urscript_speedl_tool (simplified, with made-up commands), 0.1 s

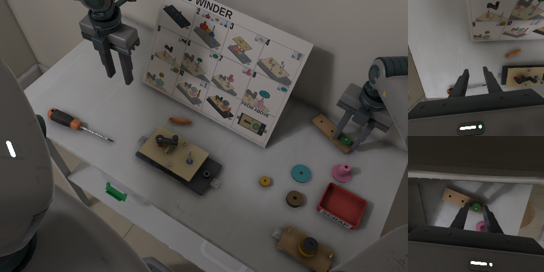R 407 818 511, 0 100 0, 79 0 -62, 42. L -201 722 637, 0 100 -1, 90 0 -44, 44. Base. Camera 850, 2 85 53, 100 -3 0

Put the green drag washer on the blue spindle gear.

right: speedl(in_tool([0.000, 0.004, -0.003, 0.00, 0.00, 0.00]), a=5)
right: rq_move(250)
left: speedl(in_tool([0.000, 0.000, 0.000, 0.00, 0.00, 0.00]), a=5)
left: rq_move(168)
set_base([0.000, 0.000, 0.00])
